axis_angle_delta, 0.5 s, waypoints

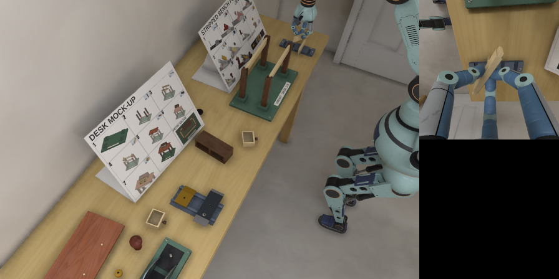R 496 -160 134, -3 0 -100, 84 -54 -2, 6, tips 0 -15 147, 7 6 145, -6 6 145. Base. Camera 224 1213 1167, 28 -53 -80, -88 -47 1

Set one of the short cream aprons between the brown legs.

position: 3.5 6.7 6.7; rotation: -0.03 0.01 -1.00 32.0; gripper: 0.0; thumb: 0.0 1.0 -0.5; index: -0.8 -0.6 -0.5; middle: 0.7 -0.6 -0.5
base: 0.0 0.0 0.0
